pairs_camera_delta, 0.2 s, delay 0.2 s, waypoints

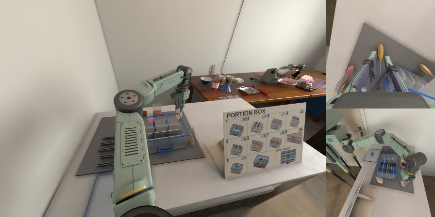R 113 1 738, 0 80 60, 60 48 -64, 20. Base. Camera 543, 0 -80 -60

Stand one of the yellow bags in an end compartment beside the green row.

position x=+0 y=+0 z=+0 rotation rx=-0.3 ry=-0.3 rz=-0.2 | base forward=+0 left=+0 turn_left=+0.0
